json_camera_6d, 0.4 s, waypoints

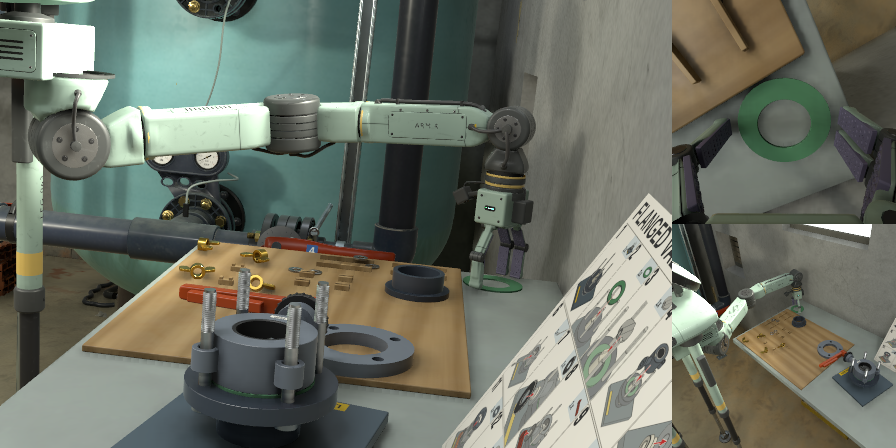R 256 88 1485, -8 98 20, 59 -11 80, 107. Base. Camera 376, 8 -98 -20
{"arm": {"position": [0.256, 0.088, 1.485], "rotation": [-0.802, -0.186, 0.568, 0.592, -0.115, 0.798], "gripper": 0.107}, "base": [0.000, 0.000, 0.000]}

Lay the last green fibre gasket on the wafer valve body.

{"arm": {"position": [0.256, 0.090, 1.486], "rotation": [-0.803, -0.185, 0.567, 0.590, -0.117, 0.799], "gripper": 0.093}, "base": [0.000, 0.000, 0.000]}
